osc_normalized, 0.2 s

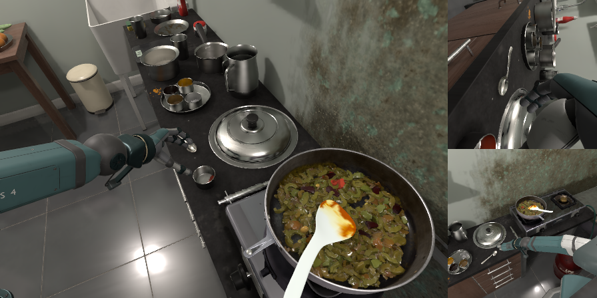R 181 628 84, 53 31 -79, -49 87 2, 80, tips 15 -1 124, 21 94 125, 4 94 125. Camera 482 286 589, -32 58 -74, 92 38 -10

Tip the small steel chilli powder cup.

[0.070, -0.095, 0.007, 0.049, -0.114, 0.045, -0.66, 0.000, 0.000, 0.000, 0.000, 0.000, 0.000, 0.000, 0.000, 0.000]
